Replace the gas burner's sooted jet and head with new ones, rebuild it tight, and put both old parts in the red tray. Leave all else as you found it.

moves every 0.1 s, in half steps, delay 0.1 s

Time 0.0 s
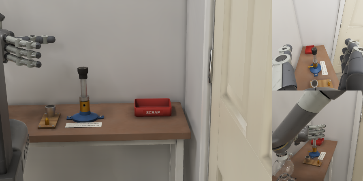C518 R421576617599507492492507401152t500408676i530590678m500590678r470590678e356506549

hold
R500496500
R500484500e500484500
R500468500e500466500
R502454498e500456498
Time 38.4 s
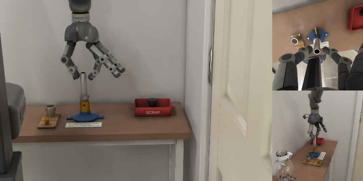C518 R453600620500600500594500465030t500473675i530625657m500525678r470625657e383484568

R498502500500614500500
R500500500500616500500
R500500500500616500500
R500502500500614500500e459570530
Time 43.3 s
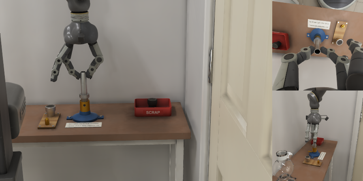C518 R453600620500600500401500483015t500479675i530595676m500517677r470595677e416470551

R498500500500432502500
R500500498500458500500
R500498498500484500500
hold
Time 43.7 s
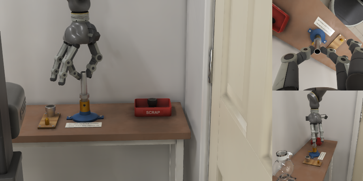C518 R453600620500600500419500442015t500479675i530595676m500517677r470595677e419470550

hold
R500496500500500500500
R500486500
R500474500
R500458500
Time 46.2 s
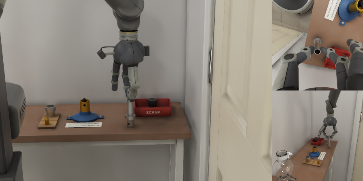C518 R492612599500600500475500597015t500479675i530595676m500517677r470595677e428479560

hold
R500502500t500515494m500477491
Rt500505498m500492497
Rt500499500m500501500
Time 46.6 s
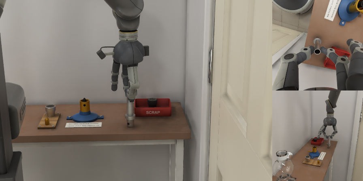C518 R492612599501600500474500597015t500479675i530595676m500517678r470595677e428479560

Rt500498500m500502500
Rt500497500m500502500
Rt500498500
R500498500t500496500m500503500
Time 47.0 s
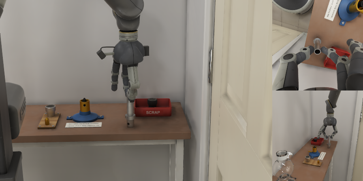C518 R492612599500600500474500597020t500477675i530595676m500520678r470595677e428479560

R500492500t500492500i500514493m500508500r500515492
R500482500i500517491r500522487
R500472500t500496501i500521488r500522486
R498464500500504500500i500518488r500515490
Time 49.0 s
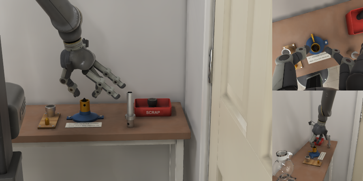C518 R454617619513595529593498464045t500465676i530625657m500533678r470624657e390477563

R500526500t500505500m500495500
R502516500t500505500m500495500
R500508500t500505500m500495500
Rt500505500m500495500
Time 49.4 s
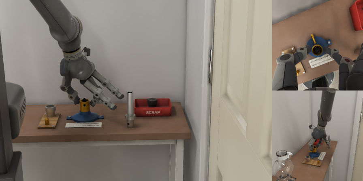C518 R453624619513595529592500460037t500469676i530625657m500529678r470624657e393480567

Rt500505500m500495500
Rt500500499m500495500
Rt500504499i500499501m500495499
R500486500t500512496i500494505m500483494r500495504
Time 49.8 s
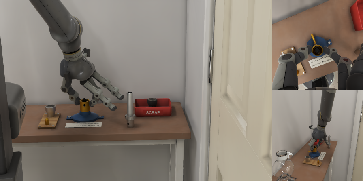C518 R453624619513595530592500460031t500471676i530625657m500525678r470624657e393480567

R498466500t500520493i500493506m500473488r500493506
R498444498t500522492i500492506m500469486r500492506
R500432500t500522492i500492506m500469486r500492506
R504440511i500492506r500492506
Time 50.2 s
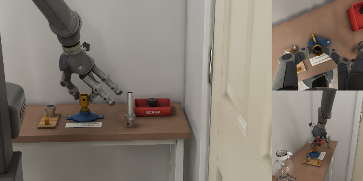C518 R453617619513595530592500460027t500473675i530618662m500523678r470618662e391477562

R506462522i500492505r500492505
R510490533i500492505r500492505e486518520
R514510542i500492505r500492505
R514528550i500492505r500492505
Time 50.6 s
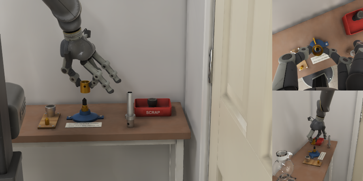C518 R454608623513595530592500460027t500473675i530609669m500524678r470609669e387476560

R516542552i500492505r500492505
R516552550i500492504r500491504
R515556548
R514556542
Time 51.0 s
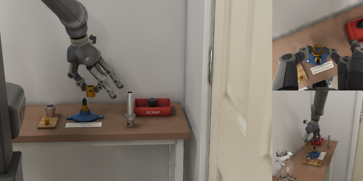C518 R458617634512595529592500460027t500473675i530600674m500524678r470599674e389486572

R512552533i500497501r500498501
R507542518
R501530504502500498500
R498518500
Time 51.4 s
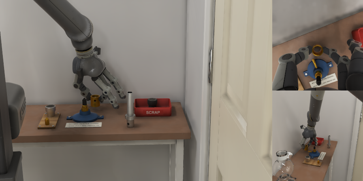C518 R460629641512595529592500460027t500473675i530595676m500524678r470595676e392495580

R500510500
R500504500
hold
hold
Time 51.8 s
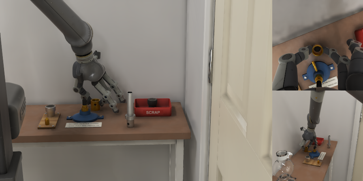C518 R460632642513595530592500460027t500473675i530595676m500524678r470594676e393497581

R500500500
Rt500517495m500474490
Rt500506498m500490497
Rt500499500m500501500
Rt500498500m500502500
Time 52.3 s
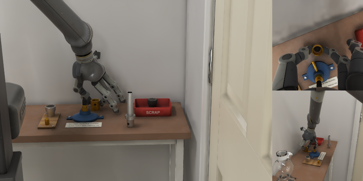C518 R460632642513595530592500460028t500473676i530595676m500524678r470594676e393497581

Rt500498500m500502500
hold
Rt500497500m500502500
R500494500t500495500i500513493m500505500r500514493
R500484500t500496500i500520489r500520489
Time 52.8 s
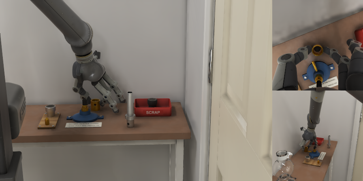C518 R460632642513595530592500460034t500470676i530595676m500527678r470594676e393496581

R500474500r500520488
R498468498500504502500t500504500i500520486m500496500r500520486
R497462493504526509500t500505500
R497458487507556518500m500495500
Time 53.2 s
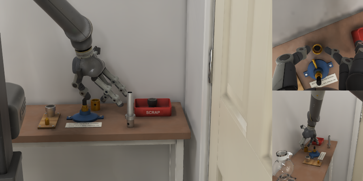C518 R460627641513595530591500459041t500467676i530615665m500530678r470616664e392494579

R494460478509578526500t500505500m500495500
R493460474508590528500t500505500m500496500
R492464470506592530500t500506498i500499501m500491497r500499501e447506491
R490468469506592530500t500502500i500501499m500498500r500500499
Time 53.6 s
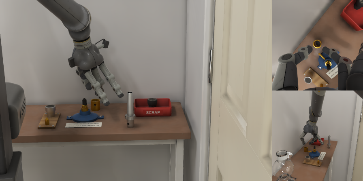C518 R459617637513595529555518418028t500473676i530624657m500524678r470624657e384491576

R490476469502592529500t500506498i500498501m500491497r500498501
R490480467498592528500t500500501i500501499m500503502r500501499
R490490467495592525500m500503501
R488498467491592525500
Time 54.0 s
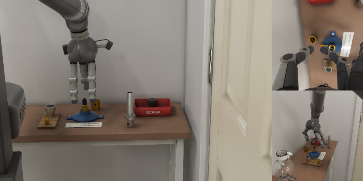C518 R456611630510597524484525405017t500477675i530623658m500518676r470623658e373495575

R490506469489594524500
R492514472485596521500
R493522476482590517500
R493528482481580514500
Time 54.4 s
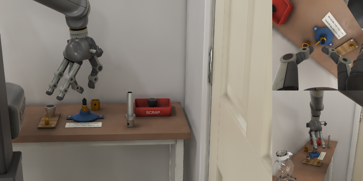C518 R454612623505599511421510440024t500476676i530625657m500522678r470625657e367505579

R498532489486556509500
R501536496t500501500
R498532500t500505500m500495500
R498522500500500500500
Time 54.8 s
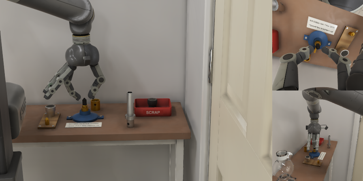C518 R453619620500600500403500477024t500476676i530625657m500523678r470625657e367516585

R500512500t500505500
Rt500505500m500495500
Rt500505500m500495500
R500500498t500502500m500495500
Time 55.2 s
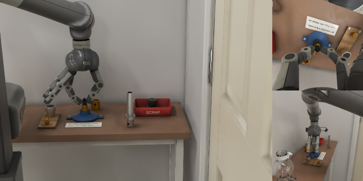C518 R453622620500600500403500477014t500481676i530625657m500518678r470625657e367518586

Rm500498499
R500500500500486500500t500512495i500496504m500482492r500496504
R500500500500464500500t500522490i500493506m500468483r500493506
R500500498500436500500t500528485i500493506m500461476r500493506
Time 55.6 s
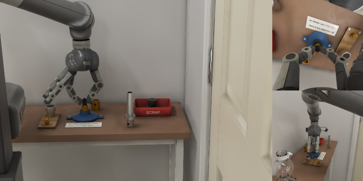C518 R453622620500600500404500473009t500482676i530625657m500515678r470625657e367517586

R500500498500408500500t500527486i500492506r500492506
R500498498500392500500t500527486i500492506m500461477r500492506
R502498498500386500500i500492506r500492506
R502498498500384500500i500492505r500492505
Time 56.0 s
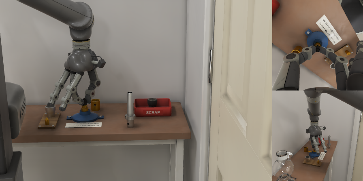C518 R453622620500600500439500420007t500484675i530615665m500514677r470615665e373507583

R502498498500384500500i500492505r500492505
R502498498500384500500i500492505r500492505
R502498498500384500500i500492505r500492505
R504498501502384500500
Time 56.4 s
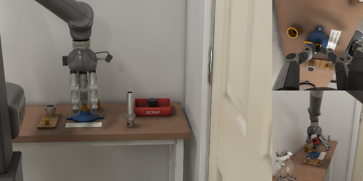C518 R453622620500600500524500403007t500484675i530606671m500514677r470606671e383496579

R504498501502384500500
R504498501500384500500
R504498503500384500500
R504498503500384500500
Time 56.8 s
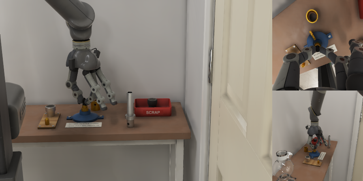C518 R453622620500600500591500459007t500484675i530600674m500514677r470600674e395488574

R502498502500386500500
R502498502500386500500
R502498502500384502500
R502498502500384502500
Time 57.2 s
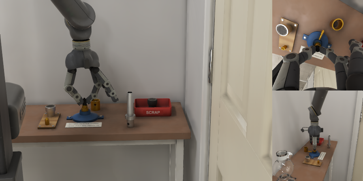C518 R453622620501600500589500545007t500484675i530600675m500513677r470600675e405482569

R502498502500384500500e538490485
R500498502500384500500
R500498502500384502500
R500498502500384502500
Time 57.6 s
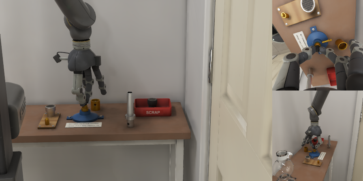C518 R453622620501600500521500598007t500484675i530600675m500514677r470600675e415480566

R500498502500384500500
R498498502500384500500
R498498500500384500500
R498498500500384500500
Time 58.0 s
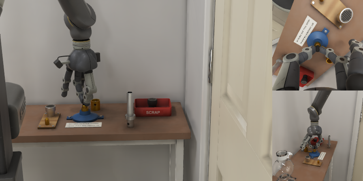C518 R453622620500600500436500577007t500484675i530600675m500513677r470600675e424479561

R498498500498384500500
R500498500498386500500
R500498498500386500500
R500498498500398500500t500514494m500479491
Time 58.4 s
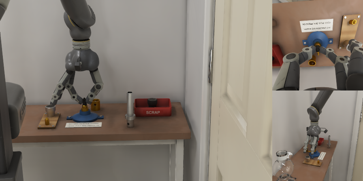C518 R453622620500600500400500499007t500484675i530600675m500514677r470600675e432479558

R500498498500424500500t500499500m500499500
R500498498500456500500t500498500m500501500
R500500498500482500500t500497500m500502500
Rt500497499m500503499
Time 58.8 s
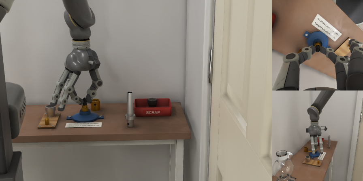C518 R453622620500600500418500443011t500482676i530600675m500516678r470600675e438479555

R500500500t500495500i500507496m500505500r500507496
Ri500514491m500505500r500514491
Ri500515491r500519487
R500500500500512500500i500514490r500517488e489500506
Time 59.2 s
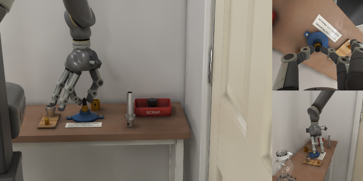C518 R453622620500600500419500442019t500478675i530606671m500520678r470605671e438479555

R500500500500534500500i500512490r500512491
R498500502500562500500t500499500i500509492r500507494
R500500500500592500500
R500500500500612500500i500504497r500502498
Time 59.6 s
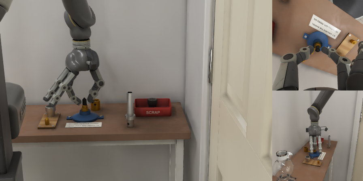C518 R453622620500600500406500465022t500477676i530621660m500522678r470623659e435479556

R500500500500616500500r500503497
R500500500500616500500
R500498500500616500500
R500498500500616500500r500504496
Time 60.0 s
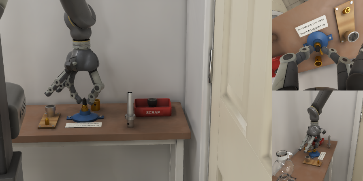C518 R453622620500600500413500550023t500476676i530625656m500522678r470622659e427479560

R500500500500616500500
R500500500500616500500
R500500500500616500500
R500500500500614500500e455510521
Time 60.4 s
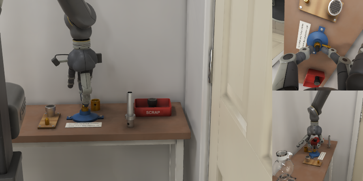C518 R453622620500600500485500599023t500476676i530625657m500522678r470622659e419479563

R502500500500614500500
R500500500500616500500
R500500498500616500500
R500500498500614500500
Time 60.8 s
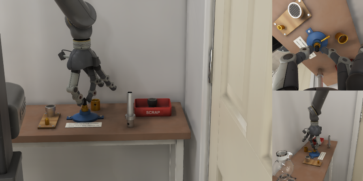C518 R453622620500600500567500574023t500476676i530625657m500522678r470622659e409481568

R500500500500616500500
R500502500500616500500
R500500500500614500500
R498500498500616500500
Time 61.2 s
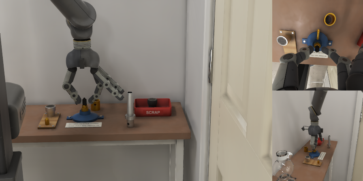C518 R453622620500600500600500494023t500476676i530625657m500522678r470622659e400485572

R498500498500616500500
R500500500498616500500
R500500500498614500500e442544525
R498502500500616500500
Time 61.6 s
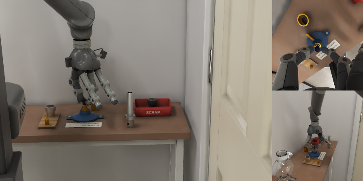C518 R453622620500600500558500418023t500476676i530625657m500522678r470622659e389492577

R498502500500616498500
R500500500500616500500
R500500500500614500500
R500500500500614500500
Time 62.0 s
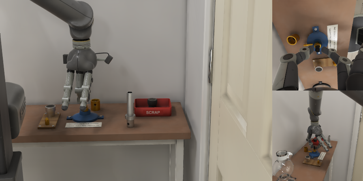C518 R453622620500600500472500404023t500476676i530625657m500522678r470622659e377502582

R498502502500612500500
R500502500500600500500t500504500m500496500r500503497
R502500500500574500500
R500500500500546500500t500504500m500496500
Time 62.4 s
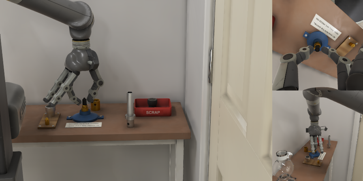C518 R453622620500600500410500457022t500476676i530625657m500521678r470622659e368515585

R500500500500520500500t500504500m500496500r500503497
Rt500504500m500496500
Rt500504500m500496500
Rt500499500m500495500
